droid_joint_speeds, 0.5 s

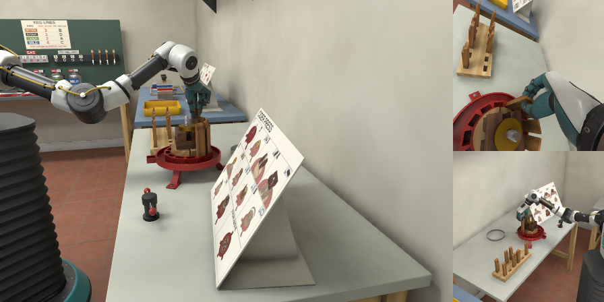R joints 46 55 73 66 -90 -30, 525 -559 198, 0 1 -100, 94 34 0, 10, tips 15 34 124, 24 58 125, 6 58 125, -10 42 56, -22 41 51. Torso joints 291. Base. Camera -319 -1346 454, 75 57 -33, 61 -80 0

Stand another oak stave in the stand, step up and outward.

[-0.07, 0.00, 0.01, 0.00, 0.06, -0.01, 1.00, 0.000, 0.000, 0.000, 0.000, 0.000, 0.000, 0.000, 0.000, 0.000, 0.000, 0.000, 0.000, 0.000, 0.000, 0.000, 0.000, 0.000, 0.000, 0.000]
